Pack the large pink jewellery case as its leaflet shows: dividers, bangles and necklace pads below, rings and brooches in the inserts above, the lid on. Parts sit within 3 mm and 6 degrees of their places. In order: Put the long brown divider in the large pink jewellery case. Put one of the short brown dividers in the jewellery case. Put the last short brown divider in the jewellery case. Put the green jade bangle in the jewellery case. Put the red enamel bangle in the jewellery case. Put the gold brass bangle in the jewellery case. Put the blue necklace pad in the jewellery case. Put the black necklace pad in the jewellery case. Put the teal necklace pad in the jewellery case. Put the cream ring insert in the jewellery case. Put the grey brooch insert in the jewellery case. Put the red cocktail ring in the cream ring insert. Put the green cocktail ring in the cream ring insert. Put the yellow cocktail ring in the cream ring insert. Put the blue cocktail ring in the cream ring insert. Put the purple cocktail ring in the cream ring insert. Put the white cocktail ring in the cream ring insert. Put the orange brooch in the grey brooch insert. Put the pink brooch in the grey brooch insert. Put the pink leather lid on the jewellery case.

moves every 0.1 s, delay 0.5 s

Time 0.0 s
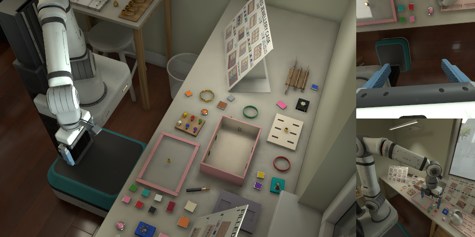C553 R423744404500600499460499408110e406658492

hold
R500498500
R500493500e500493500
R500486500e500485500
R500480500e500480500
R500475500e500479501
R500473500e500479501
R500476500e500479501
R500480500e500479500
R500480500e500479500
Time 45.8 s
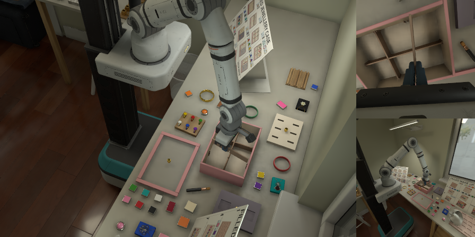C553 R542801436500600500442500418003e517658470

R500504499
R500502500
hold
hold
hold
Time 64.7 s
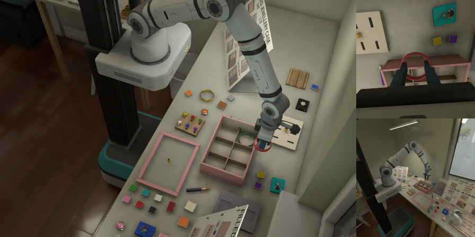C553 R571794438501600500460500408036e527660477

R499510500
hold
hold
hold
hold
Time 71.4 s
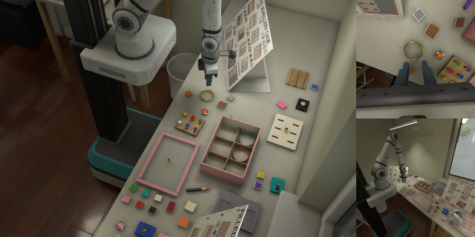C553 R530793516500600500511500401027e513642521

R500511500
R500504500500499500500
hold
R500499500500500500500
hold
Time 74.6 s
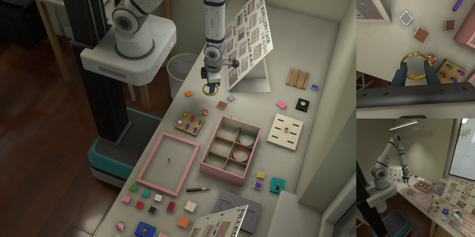C553 R534795502500600500506500400036e514646511

R514505437499505500500
R514505436499505500500
R514504436499505500500
R514504437500505500500
R514504440500505500500
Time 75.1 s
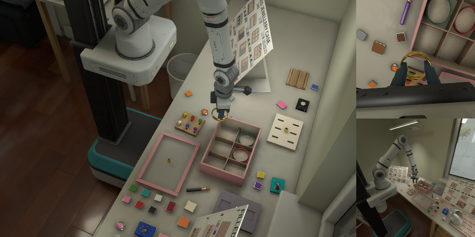C553 R542796465500600501497501400036e511653493

R513504445499504500500
R509503459499503499500
R506502474499502499500
R503500488
R501500497
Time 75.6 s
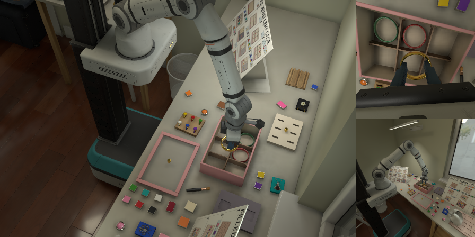C553 R549799432499600501487501401036e510666477

hold
hold
hold
R500503500
R501508499
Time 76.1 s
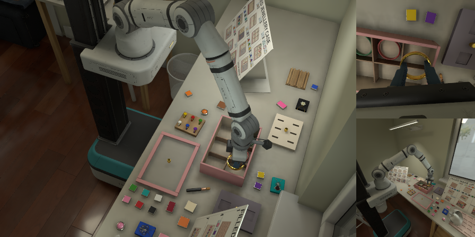C553 R551799422500600500485500401036e510673471

R501515499
R501520499
R501520499
R501518498
R500516499
R500516500
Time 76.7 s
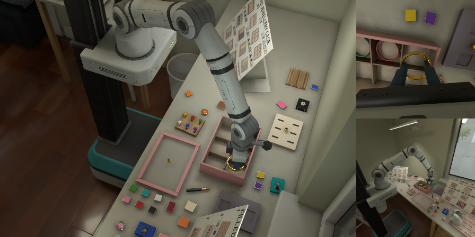C553 R551804421500600500485500401036e511675470

R500515500
R500513500
R500509500
R500506500
hold
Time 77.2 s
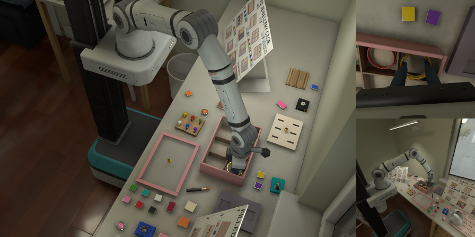C553 R551813421500600500485500401036e513683467

hold
R500500500500500500490
hold
hold
hold
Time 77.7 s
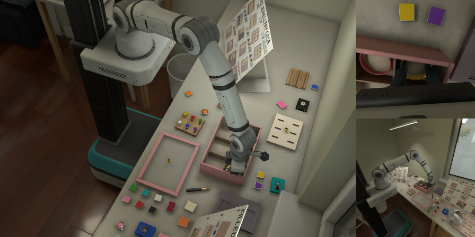C553 R552818421500600500485500401036e514686466

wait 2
R500493501
R500483501
R499468500
R499458500
R494458500500502500500
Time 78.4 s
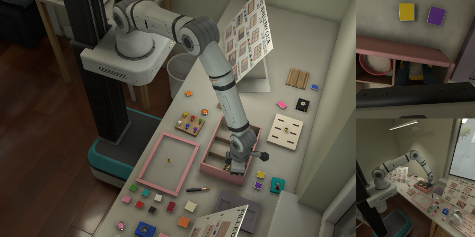C553 R552818421500600500485500401026e514686466

R486466500500506501540
R468477498499515501540
R451485498498523501540
R441492498498528500540
R439496497498530500500
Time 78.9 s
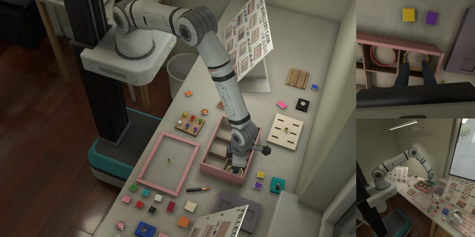C553 R551803421500600500485500401026e510674470

R439499494497530501500
R440500490497530501500
R442500482497530500500
R445500474497530499500
R450500465497530499500
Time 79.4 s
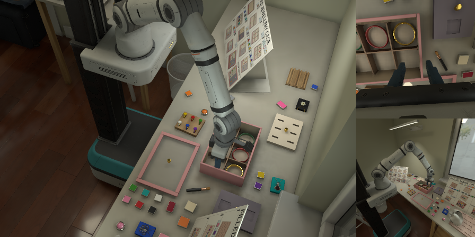C553 R526794420499600497445497416057e496661471

R456500458497530499500
R463500451496530499500
R468500447496529499500
R471501445496529499500
R473504446496529499500
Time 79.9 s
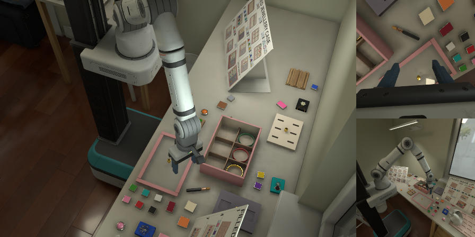C553 R498794411498600493411495454070e479659464

R477509452496526498500
R482513461497522498500
R489516476497517499500
R496516490498511499500
R500510498498505499500
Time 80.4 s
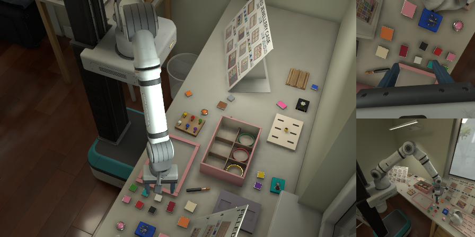C553 R477794382495599489401496513070e469670454

hold
hold
hold
hold
R499506500
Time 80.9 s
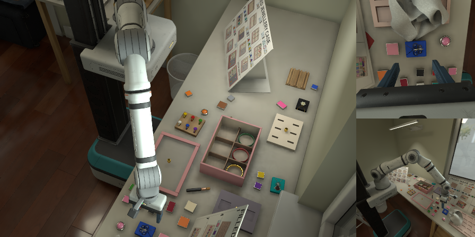C553 R472802370494599486408500540070e466681447

R499512499
R498522498
R498528497
R498529498
R498524498
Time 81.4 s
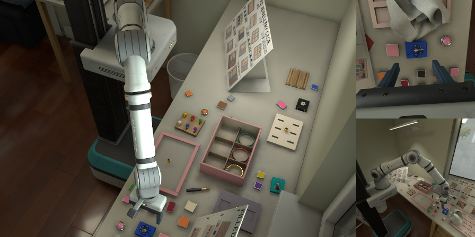C553 R472802370494599486408500540070e466681447

R499517499500500500500
R500511499
R500506500
hold
hold
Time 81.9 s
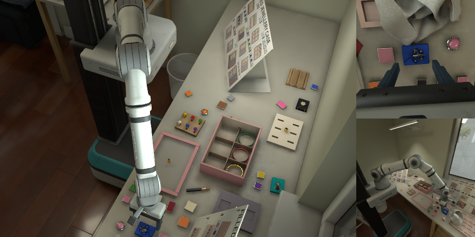C553 R471816369494599486408500540070e466692443

R500499500500500500481
hold
hold
hold
hold
hold
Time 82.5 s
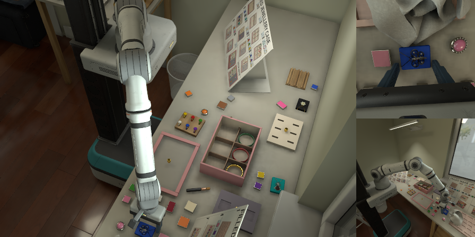C553 R470819369494599486408500540070e466694443

R502499505
R504498511
R506495514
R507492516
R508486520
R510480526
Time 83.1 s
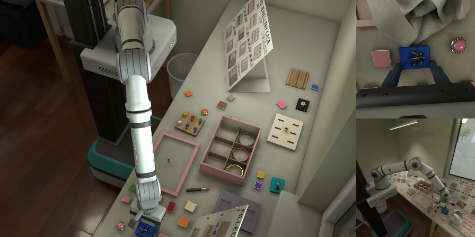C553 R471819369494599486408500540061e466694443

R512479535
R513483543
R511489548
R509494551
R506498552
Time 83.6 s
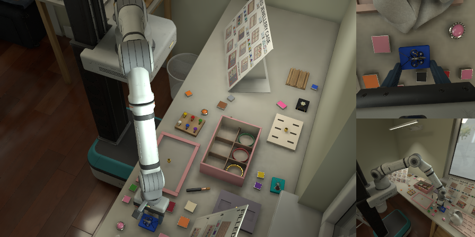C553 R474814378494599486408500540061e469683447

R506499551
R507502546
R508504539
R507506528
R506505518
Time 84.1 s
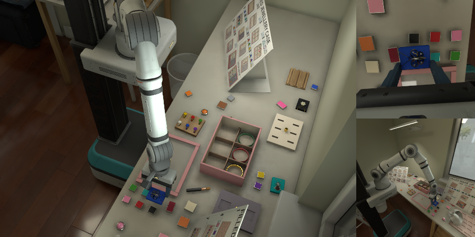C553 R481807405494599486408501539061e474667457

R503504509
hold
R500500501
hold
hold
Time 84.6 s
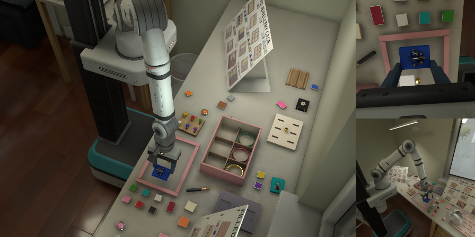C553 R485809422495599486408500539061e479663461

hold
R500504499
R500508500
R500511500
R500511500
R500509499
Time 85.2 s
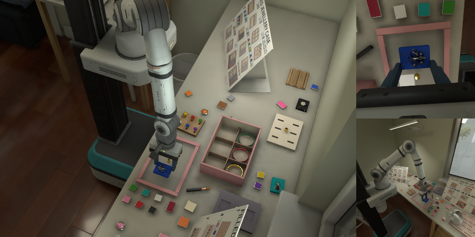C553 R485810424495599486408500540061e479663461

R500506500500500501514
R500503500500500501509
hold
hold
hold
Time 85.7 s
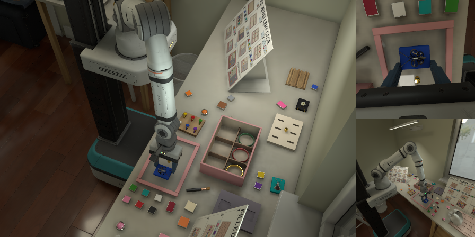C553 R485815424495599486408500539061e480667458

hold
hold
hold
hold
R500492500
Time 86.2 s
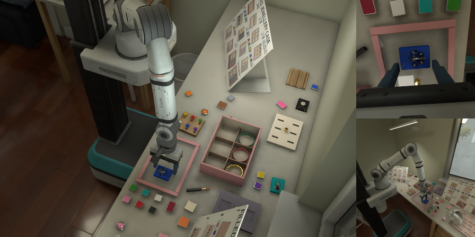C553 R485816424494599486408500539070e480668458

R499484500500499500486
R499483499500491500500
R499487498501482501500
R499490496502475502500
R499493496502471502500
R499495497502470502500
R499496497503469502500
R499496497503469502500
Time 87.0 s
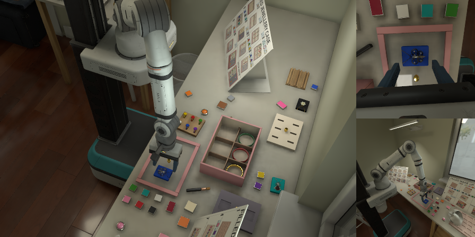C553 R485809423495599486404499527060e479663461

R500496498503469502500
R500496498504469502500
R499496498504469501500
R499496497504470501500
R499496498504470501500
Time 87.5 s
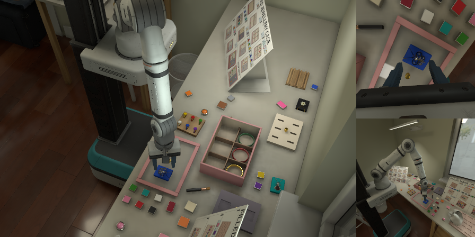C553 R484807421498599488404495473056e476661461

R499496498504471501500
R498497499504474501500
R499498499503480501500
R500498499502487501500
R500499500501494500500
